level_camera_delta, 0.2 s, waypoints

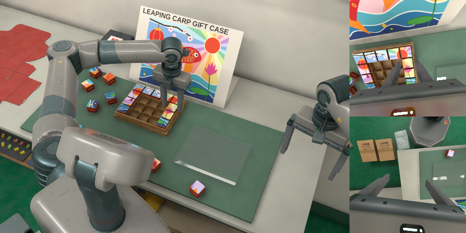R 351 870 598, 0 100 0, -78 0 62, 128. L -19 1062 986, 0 100 0, 90 0 -43, 50. Base. Camera 1921, -1 75 66, 100 1 0

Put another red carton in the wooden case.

R500500499 L500504500500500500493 B500500500
